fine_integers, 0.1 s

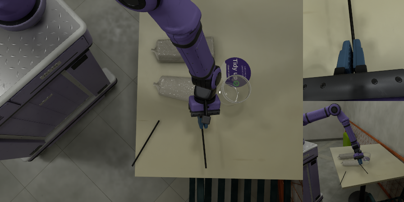R 415 -772 89, -46 -56 -69, -78 62 1, 5. Camera 232 -694 1050, 11 10 -99, 72 -69 1
41496,-77223,8864,10380,-21376,4239,457

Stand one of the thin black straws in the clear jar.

41502,-77239,9717,11003,-21053,4029,0
